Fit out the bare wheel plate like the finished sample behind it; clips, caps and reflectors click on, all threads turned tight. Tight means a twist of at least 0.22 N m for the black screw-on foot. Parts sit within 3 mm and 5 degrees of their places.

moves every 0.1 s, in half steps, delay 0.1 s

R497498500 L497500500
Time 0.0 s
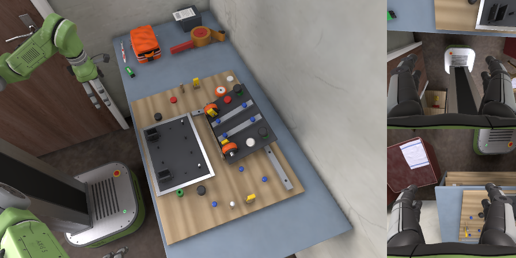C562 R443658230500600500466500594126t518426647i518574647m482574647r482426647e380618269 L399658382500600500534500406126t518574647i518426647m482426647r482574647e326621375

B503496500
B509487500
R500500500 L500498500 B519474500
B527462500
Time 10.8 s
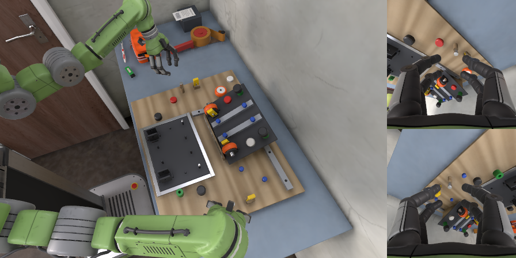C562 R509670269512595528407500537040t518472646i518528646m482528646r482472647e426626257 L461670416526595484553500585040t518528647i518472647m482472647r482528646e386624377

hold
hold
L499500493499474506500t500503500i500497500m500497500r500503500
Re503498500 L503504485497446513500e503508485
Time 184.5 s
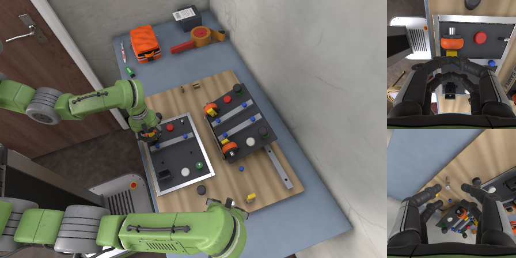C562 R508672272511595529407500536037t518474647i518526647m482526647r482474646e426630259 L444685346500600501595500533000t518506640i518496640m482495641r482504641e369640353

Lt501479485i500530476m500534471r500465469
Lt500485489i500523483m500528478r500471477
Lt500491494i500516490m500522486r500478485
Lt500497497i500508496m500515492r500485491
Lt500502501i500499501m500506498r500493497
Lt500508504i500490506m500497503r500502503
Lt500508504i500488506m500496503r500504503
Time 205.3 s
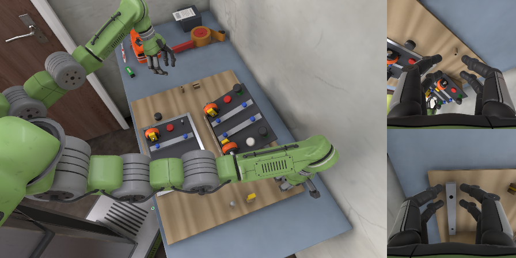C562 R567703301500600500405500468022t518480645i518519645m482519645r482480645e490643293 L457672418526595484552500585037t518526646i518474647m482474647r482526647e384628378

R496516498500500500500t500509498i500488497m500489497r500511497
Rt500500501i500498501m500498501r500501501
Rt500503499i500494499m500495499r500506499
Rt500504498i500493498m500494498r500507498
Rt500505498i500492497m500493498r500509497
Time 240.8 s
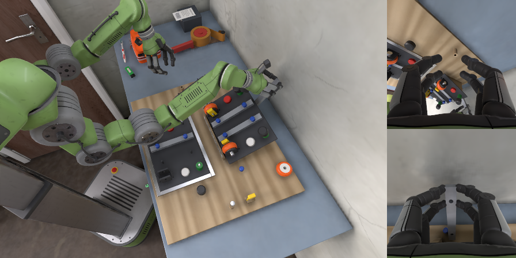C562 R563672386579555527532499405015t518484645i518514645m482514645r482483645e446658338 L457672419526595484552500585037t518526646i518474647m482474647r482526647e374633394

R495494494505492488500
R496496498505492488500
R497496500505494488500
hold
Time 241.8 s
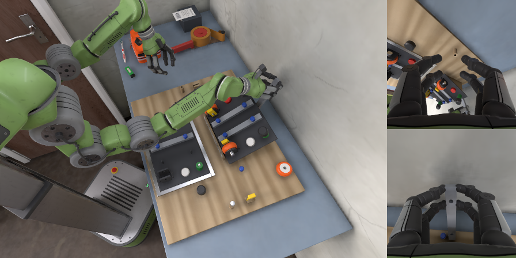C562 R563671386583544535539499408015t518484645i518514645m482514645r482483645e442662335 L457672419526595484552500585037t518526646i518474647m482474647r482526647e374633394

R491498533500482500500
R486496540500470500500
R477494545500476500500
R472494544500488500500
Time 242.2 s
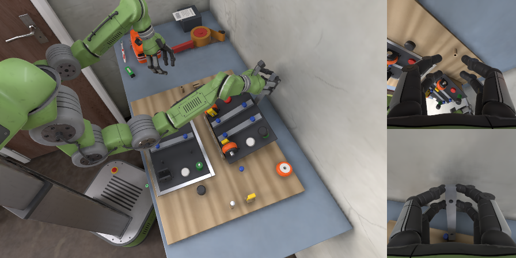C562 R561671393578544545551499414015t518484645i518514645m482514645r482483645e443662335 L457672419526595484552500585037t518526646i518474647m482474647r482526647e374633394

R466496547
R464498548
R464498548
R467496548
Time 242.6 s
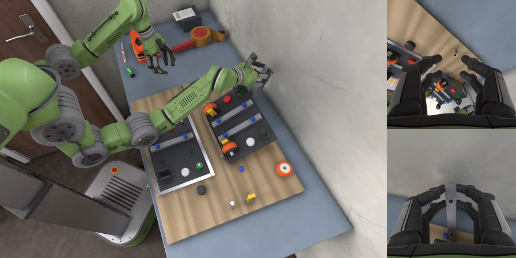C562 R554671404576544547553499415015t518484645i518514645m482514645r482483645e441662338 L457672419526595484552500585037t518526646i518474647m482474647r482526647e374633394

R467496548
R467498548
R466498547
R466496547
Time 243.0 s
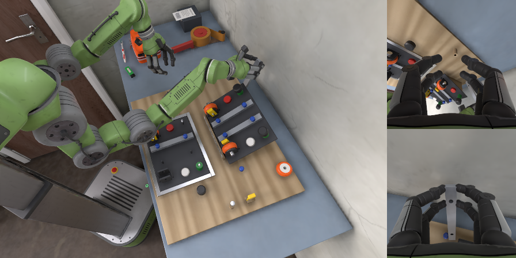C562 R548671414576544547553499415015t518484645i518514645m482514645r482483645e438662342 L457672419526595484552500585037t518526646i518474647m482474647r482526647e374633394

R467496548
R467498548
R466498547
R466498547
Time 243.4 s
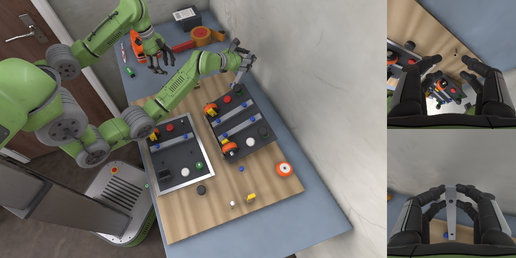C562 R542671424576544547553499415015t518484645i518514645m482514645r482483645e437661346 L457672419526595484552500585037t518526646i518474647m482474647r482526647e374633394

R469496544
R472496539
R477498529
R482498523
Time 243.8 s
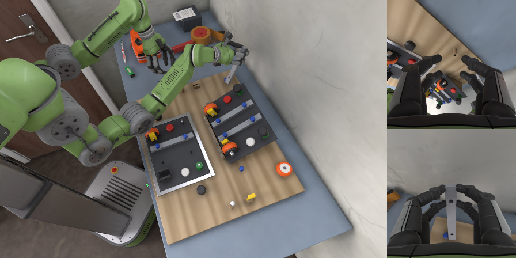C562 R537671432576544547553499415015t518484645i518514645m482514645r482483645e436661349 L457672419526595484552500585037t518526646i518474647m482474647r482526647e374633394

R489496512
hold
hold
hold
R506500495498488504500
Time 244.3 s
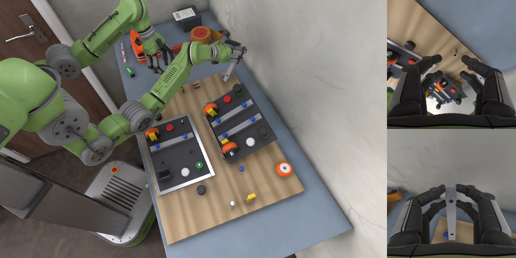C562 R536671434576544547553499415015t518484645i518514645m482514645r482483645e436660350 L457672419526595484552500585037t518526646i518474647m482474647r482526647e374633394

R516502494494476508500
R520506499487462516500
R516510507483450520500
R510510515480442519500
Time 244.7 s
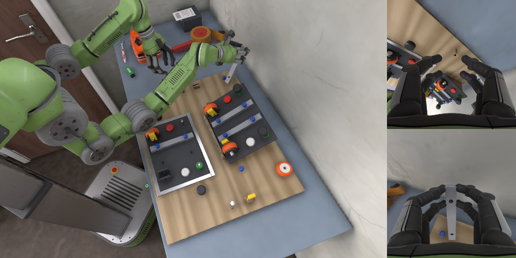C562 R539672434566550555565499424015t518484645i518514645m482514645r482483645e440658349 L457672419526595484552500585037t518526646i518474647m482474647r482526647e374633394

R500512518477440516500
R490514519474440516500
R482516515472440513500
R472518510472438510500
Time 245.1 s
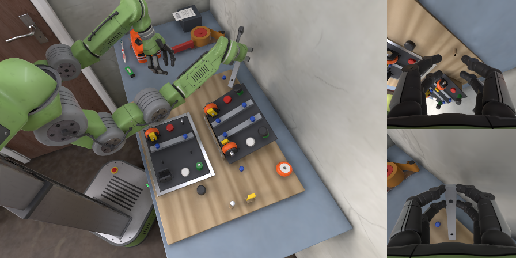C562 R538677439529569567592499460015t518484645i518514645m482514645r482483645e458643354 L457672419526595484552500585037t518526646i518474647m482474647r482526647e374633394

R463522505470438507500
R452524498469438503500t501531482i499459472
R445526494469438500500
R439528483469436497500
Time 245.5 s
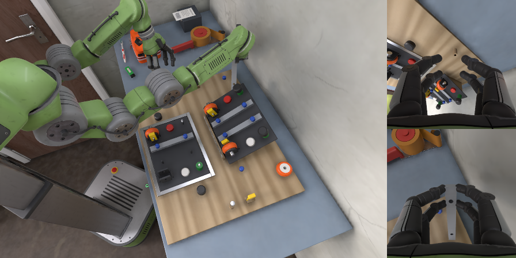C562 R531681440502581559600499498015t518484645i518515645m482514645r482483645e465633359 L457672419526595484552500585037t518526646i518474647m482474647r482526647e374633393

R434530474468436493500
R436536464467436489500
R446540457466436484500
R455544449468436480500
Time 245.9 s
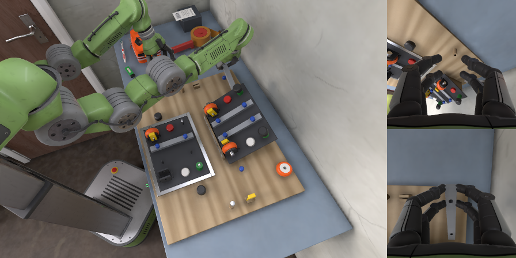C562 R519689435484592536591499542015t519484645i518515645m482514645r482483645e467627365 L457672419526595484552500585037t518526646i518474647m482474647r482526647e374633393

R464548441470438476500
R472550432473440473500
R479544429478446474500
R488534445483462480500
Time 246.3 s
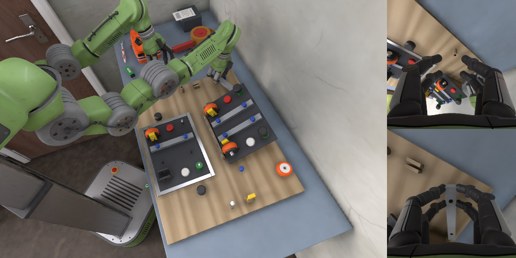C562 R512699423490599509564499577015t519484645i518515645m482514645r482483645e460635366 L457672419526595484552500585037t518526646i518474647m482474647r482526647e374633393

R492524468488480486500
R495516488495492491500
R496514498498498494500t500524488i500467481m500469483r500532484
R497508500t500509497i500487495m500488496r500512496
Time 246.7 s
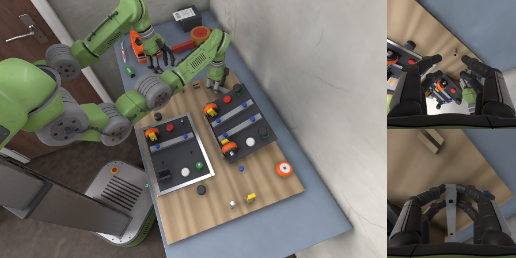C562 R511705415499600500548500588015t519484645i518515645m482514645r482483645e454643363 L457672419526595484552500585037t518526646i518474647m482474647r482526647e374633394

R497502500499502498500t500499500i500500501m500500501r500500501
Rt500499500i500501500m500501500r500499500
Rt500499499m500501499r500499499
Rt500499499i500502499m500501499r500498499
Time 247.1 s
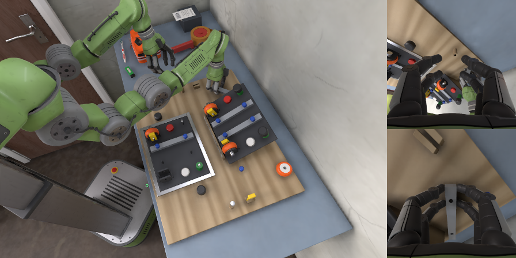C562 R511706415501600499548500588019t519481646i518517646m482517646r482481646e453644363 L457672419526595484552500585037t518526646i518474647m482474647r482526647e374633394

Rt500498500m500501500
Ri500502500m500501500
Rr500499500
Rm500502500
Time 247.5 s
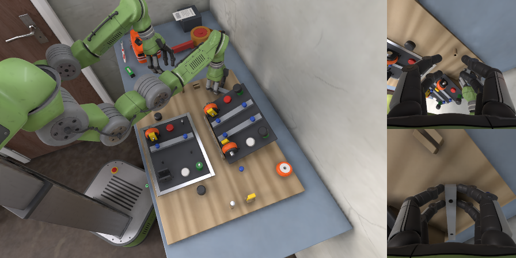C562 R511706415501600499548500588022t519480645i518518645m482517645r482480645e453644363 L457672419526595484552500585037t518526646i518474647m482474647r482526647e374633394

hold
Rm500501500
Rt500498500
hold
R490498503
R476498509i500501501m500499500
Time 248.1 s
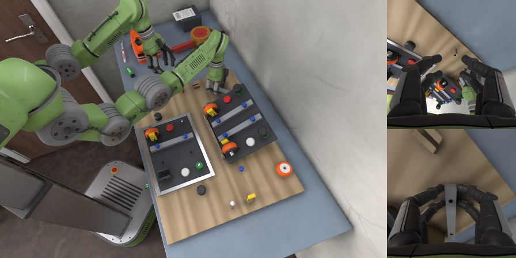C562 R511706415501600499548500587023t519479645i518518645m482518645r482479645e453644363 L457672419526595484552500585037t518526646i518474647m482474647r482526647e374633394

R464496517500502500500t500501500
R461496519501502502500t500502500
R469496516
R482498507t500500501i500502500m500503501r500499501
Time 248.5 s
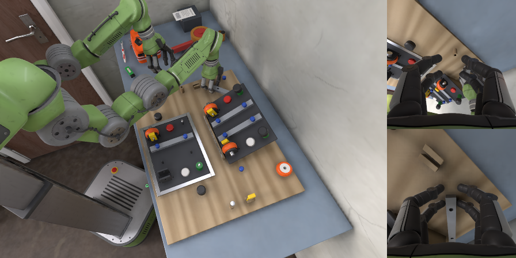C562 R504706419500600500549500587023t519480645i518519646m482518645r482479645e450644364 L457672419526595484552500585037t518526646i518474647m482474647r482526647e374633394

Rt500498501i500503500m500504501
Ri500503501m500504501r500499501
Rt500503501i500497501m500497501r500503501
Rr500504501
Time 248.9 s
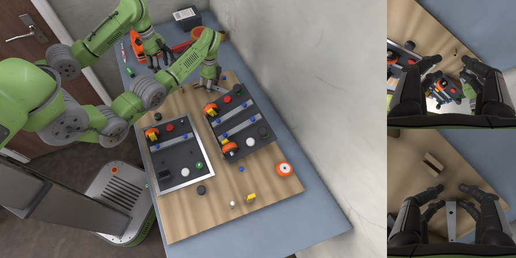C562 R504706419500600500549500587027t519479646i518521646m482521646r482478646e449644364 L457672419526595484552500585037t518526646i518474647m482474647r482526647e374633393

Rt500504500i500495500r500505500
Rt500505500i500494500m500495500r500506500
Rt500505500i500495500m500495500r500506500
Rt500505500i500495500m500499500r500501500
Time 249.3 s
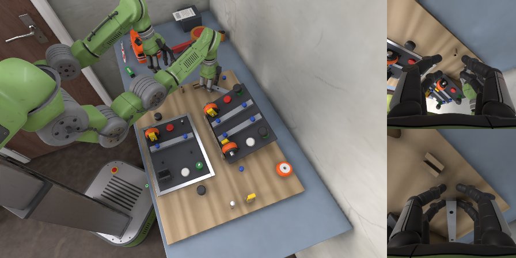C562 R503705419500600500549500587013t519486647i518515647m482517647r482481648e449644364 L457672419526595484552500585037t518526646i518474647m482474647r482526647e374633394

Rt500505500i500494500r500501499
Rt500505500i500495500m500500499
Rt500505500i500494500
Rt500505500i500494500
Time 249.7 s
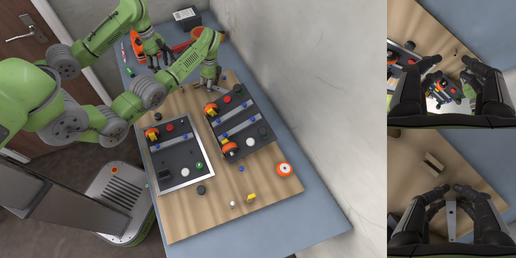C562 R504706419500600500549500587002t519491647i518510647m482517647r482481647e449644364 L457672419526595484552500585037t518526646i518474647m482474647r482526647e374633394

Rt500504498i500493497m500492497r500508497
Rt500517490i500474484m500471486r500529486
Rt500522485i500466476m500463479r500537480
Rt500515491i500476486m500473487r500527488
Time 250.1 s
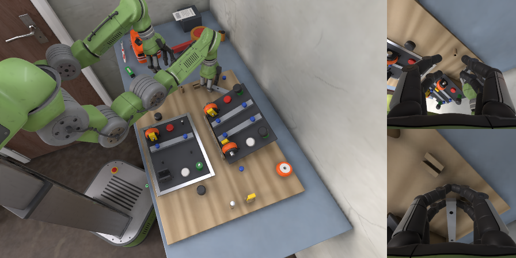C562 R503706419500600500549500587000t519495645i518505645m482515646r482483646e449644364 L457672419526595484552500585037t518526646i518474647m482474647r482526647e374633394

Rt500507496i500487493m500483493r500517494
Rt500500499i500497498m500493498r500507498
Rt500498500i500500499m500496499r500504499
hold
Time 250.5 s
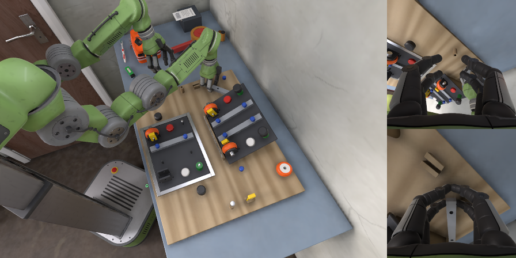C562 R504706419500600500549500587000t519493645i518506645m482516646r482482646e449644364 L457672419526595484552500585037t518526646i518474647m482474647r482526647e374633393

hold
Rt500507496i500489494m500484494r500516494
Rt500524484i500467476m500461476r500539477
Rt500529479i500461468m500454467r500547468
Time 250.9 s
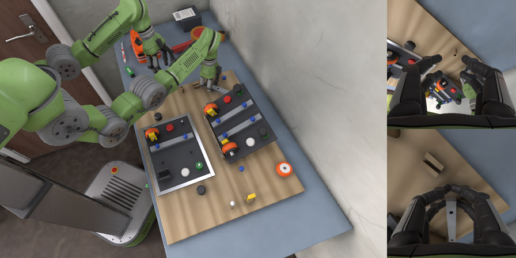C562 R504706419500600500549500587000t519494644i518504644m482515646r482483646e449644364 L457672419526595484552500585037t518526646i518474647m482474647r482526647e374633394

Rt500522486i500469478m500462476r500539477
Rt500515491i500478486m500470484r500531484
Rt500508495i500486492m500478490r500522490
Rt500501499i500496498m500488496r500513496
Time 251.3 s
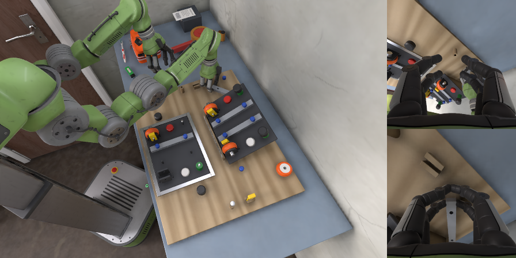C562 R504706419500600500549500587000t519493644i518505643m482515646r482482646e449644364 L457672419526595484552500585037t518526646i518474647m482474647r482526647e374633393

Rt500495501i500505502m500496499r500504499
hold
hold
Rt500516492i500479487m500472486r500529486
Rt500532478i500459465m500453465r500548466
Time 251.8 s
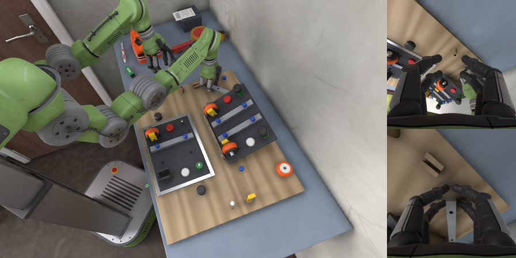C562 R504706419500600500549500587002t519490644i518508645m482516647r482482647e449644364 L457672419526595484552500585037t518526646i518474647m482474647r482526647e374633394

Rt500535470i500455452m500446449r500555450
Rt499529477i500460463m500450459r500551460
Rt499523483i500466472m500455468r500545469
Rt499517488i500473480m500462476r500539477
Rt500511492i500480487m500469483r500531484
Rt500505496i500489494m500477490r500523490
Rt500499500i500499500m500487495r500514495
Rt500493503i500508504m500496499r500504499
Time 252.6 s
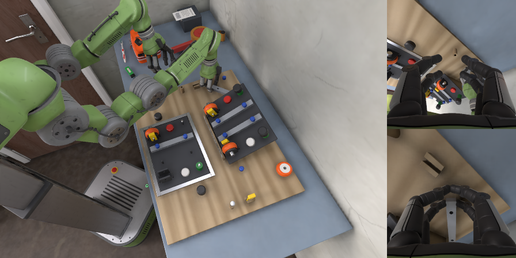C562 R504706419500600500549500587000t518493642i518504642m482515646r482483646e449644364 L457672419526595484552500585037t518526646i518474647m482474647r482526647e374633393

hold
Rt500505498i500494497m500484494r500516494
Rt500525486i500468477m500462476r500539477
Rt500537472i500454455m500447454r500554455
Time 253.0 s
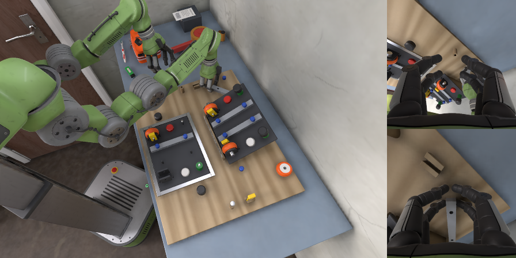C562 R504706419500600500549500587000t518492642i518505643m482515646r482482646e449644364 L457672419526595484552500585037t518526646i518474647m482474647r482526647e374633394

Rt500532475i500459460m500448454r500553455
Rt500526480i500465469m500453463r500548464
Rt500520486i500471477m500458472r500542473
Rt500514491i500478485m500465480r500535481
Rt500507495i500486492m500473487r500527487
Rt500501499i500494498m500482493r500518493
Rt500496502i500504503m500492498r500508498
Rt500494503i500508504m500496499r500504499
hold
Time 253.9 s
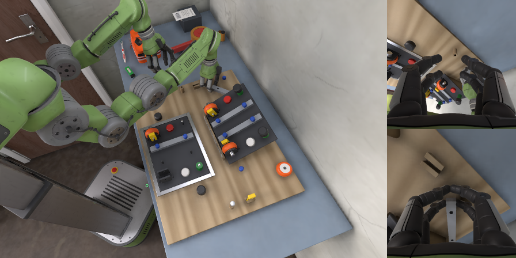C562 R504706419500600500549500587000t518492642i518505642m482515646r482482646e449644364 L457672419526595484552500585037t518526646i518474647m482474647r482526647e374633393

Rt500514493i500481489m500472486r500529487
Rt500532479i500459466m500453465r500548466
Rt500535471i500455453m500446449r500555450
Rt500528478i500462464m500450458r500551459
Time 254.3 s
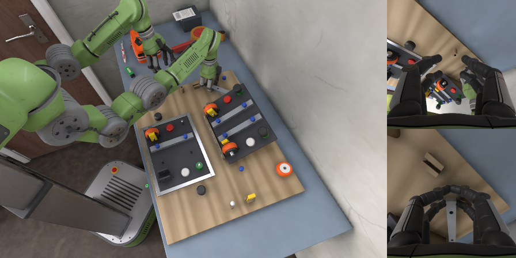C562 R504706419500600500549500587000t518494641i518504642m482514646r482483646e449644364 L457672419526595484552500585037t518526646i518474647m482474647r482526647e374633394

R496490498t500522484i500468474m500455468r500545469
R496480498t500516490i500475482m500462476r500539477
R499478498t500510494i500482489m500469484r500531484
R499484498t500504498i500490495m500477490r500523490
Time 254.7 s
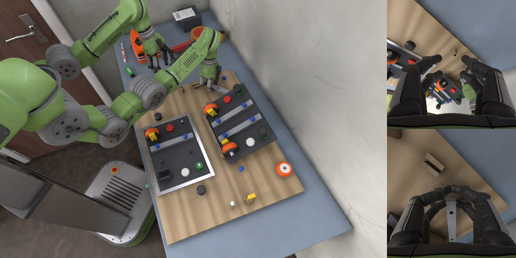C562 R503704419500600500549500587000t518495640i518504641m482514646r482483646e449644363 L457672419526595484552500585037t518526646i518474647m482474647r482526647e374633393

Rt500498501i500499500m500487495r500513495
Rt500493503i500508504m500496498r500504499
hold
Rt500499501i500502501m500492497r500508497
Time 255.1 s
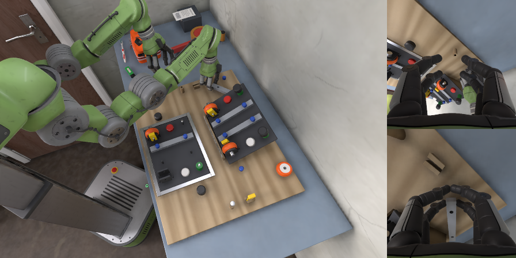C562 R504703419500600500549500587003t518489643i518508644m482516647r482482646e449643364 L457672419526595484552500585037t518526646i518474647m482474647r482526647e374633393

Rt500520490i500473484m500467482r500533483
Rt500535476i500455461m500450461r500550462
Rt500534472i500456455m500446450r500555451
Rt501529477i500461462m500449457r500551458
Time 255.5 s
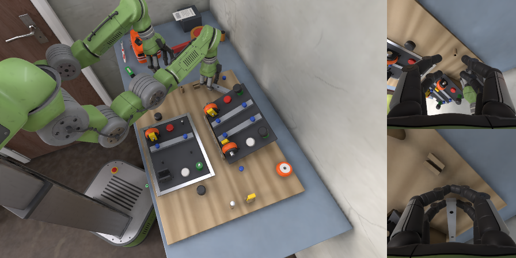C562 R504703419500600500549500587000t518494641i518504642m482515646r482484646e449643364 L457672419526595484552500585037t518526646i518474647m482474647r482526647e374633393

Rt501523483i500466471m500454466r500546467
Rt500517488i500472479m500460475r500540475
Rt500511493i500480487m500467482r500533483
Rt500505496i500488493m500475489r500525489
Rt500500499i500497499m500485494r500515494
Rt500494503i500507504m500494499r500505499
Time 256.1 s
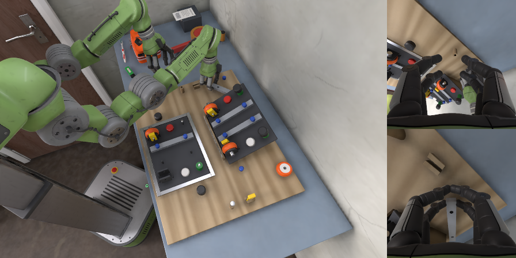C562 R504703419500600500549500587000t518492641i518504642m482515646r482483646e449643364 L457672419526595484552500585037t518526646i518474647m482474647r482526647e374633393

Rt500494503i500508504m500495499r500504499
Rt500496502
Rt500515492i500480487m500471485r500529486
Rt500532479i500458465m500453464r500548466
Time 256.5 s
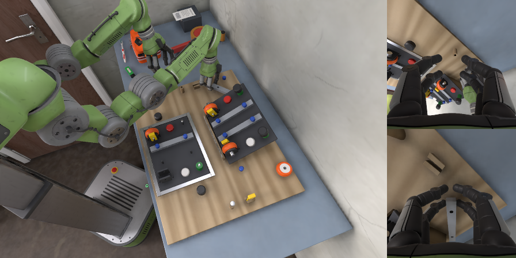C562 R504703419500600500549500587006t518488643i518510645m482516647r482482647e449643364 L457672419526595484552500585037t518526646i518474647m482474647r482526647e374633393

Rt500536472i500455453m500446449r500555450
Rt500528479i500462465m500450458r500551459
Rt500522484i500468474m500456468r500546468
Rt500516489i500474482m500462476r500539476
Rt500510494i500482489m500469484r500532484
Rt500504497i500490495m500478490r500523490
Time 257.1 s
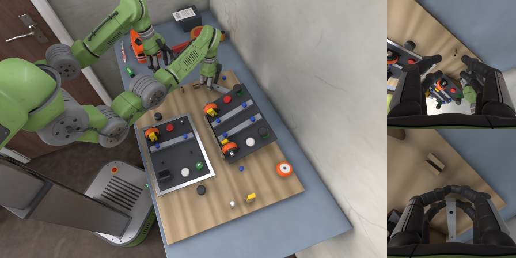C562 R504703419500600500549500587000t518495640i518504641m482514645r482483646e449643364 L457672419526595484552500585037t518526646i518474647m482474647r482526647e374633393

Rt500498501i500499501m500487495r500514495
Rt500493504i500508505m500496499r500504499
Rt500494503
R498494501502504499500t500505499i500494498m500484494r500516494
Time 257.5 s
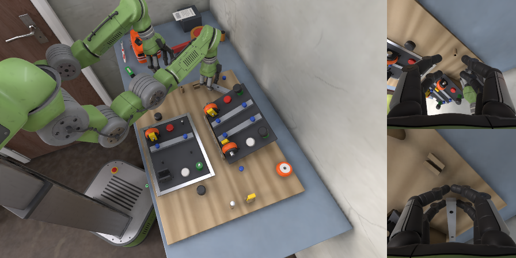C562 R504703419500600500549500587003t518489643i518508644m482516647r482482647e449643364 L457672419526595484552500585037t518526646i518474647m482474647r482526647e374633393

R508468522501516502500t500525486i500467477m500461476r500539477
R522436545501532502500t500537472i500453454m500447454r500554455e535440541
R537422557500548503500m500447452r500554453
R546432555498556501500t501526480i500464467m500452462r500549463
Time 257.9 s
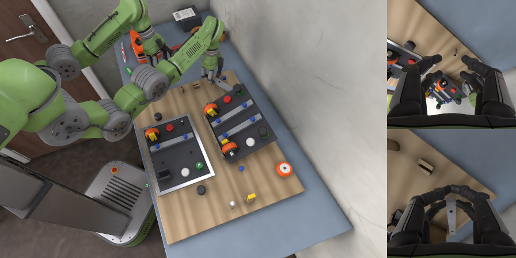C562 R507695425499600501562500579000t518495641i518504642m482514646r482483646e453637367 L457672419526595484552500585037t518526646i518474647m482474647r482526647e374633394

R546442540508552509500t501520486i500469475m500458471r500543472
R537458519529538523500t500514491i500476483m500465479r500536479
R528472503547526531500t500508495i500484490m500472486r500528486
R526478494554520533500t500501498i500493496m500481492r500519492
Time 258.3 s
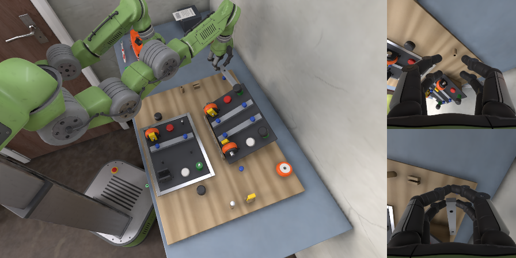C562 R515685433489599513583502555000t518495641i518504642m482514646r482483646e463620374 L457672419526595484552500585037t518526646i518474647m482474647r482526647e374633393

R529480494556518529500t500496502i500502502m500491497r500510497
R535480495559518524500t500493503i500508504m500496499r500504499
R551480496557524518500r500505499
R571480495550536513500t500505498i500493497m500484494r500516494
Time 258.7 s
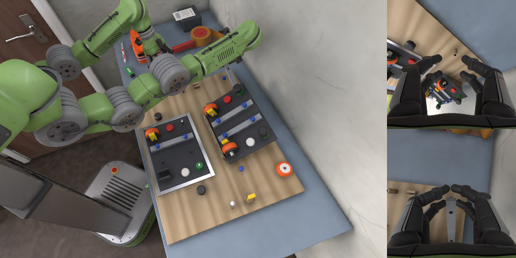C562 R522681433475582551590500544004t518488643i518509645m482516647r482482647e471623362 L457672419526595484552500585037t518526646i518474647m482474647r482526647e374633393

R583480488546544511500t500525486i500467477m500461476r500540477
R583486475542542509500t500537472i500453454m500447453r500554454
R570490465519536505500t500532475i500459458r500554454
R553492461482532500500t500525481i500464468m500453463r500549463
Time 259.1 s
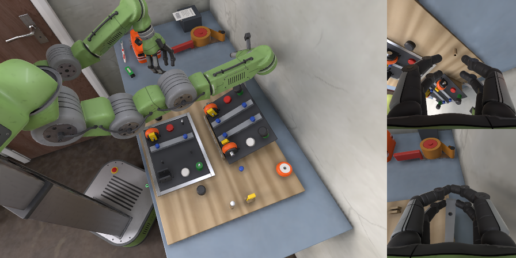C562 R541677430490562578599499514000t518495640i518504642m482514645r482483646e476630350 L457672419526595484552500585037t518526646i518474647m482474647r482526647e374633394

R535492458455528499500t500519487i500470476m500459472r500543472
R523494450445526499500t500513492i500477484m500466480r500536480
R517496442449524501500t500507496i500485491m500474487r500528487
R516496438456526503500t500501499i500494497m500482492r500519492
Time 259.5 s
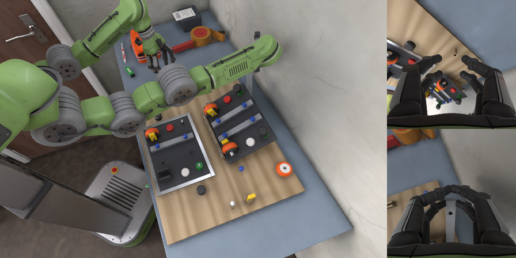C562 R547677421501581558600501498000t518495640i518504642m482514646r482483646e476624352 L457672419526595484552500585037t518526646i518474647m482474647r482526647e374633394

R516498438461530506500t500495502i500503502m500492497r500509497
R514500439467536507500t500493503i500507504m500496499r500505499
R511502444472536507500
R506504451477532506500t500514493i500481488m500472486r500529486
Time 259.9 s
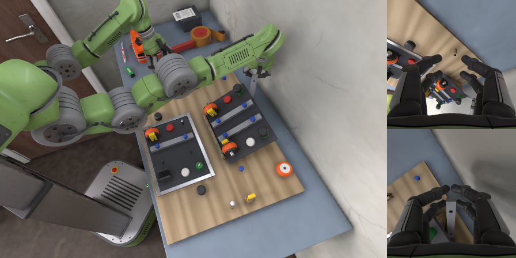C562 R551678408507593535597502475004t518488643i518509645m482516646r482482647e477616353 L457672419526595484552500585037t518526646i518474647m482474647r482526647e374633394

R502502459481528505500t500532479i500459465m500453465r500548465
R499502467485522504500t500536471i500456452m500446449r500555449
R496500477493514504500t500528479i500463465m500450459r500551459
R495498488496506501500t500522484i500468473m500455468r500545469
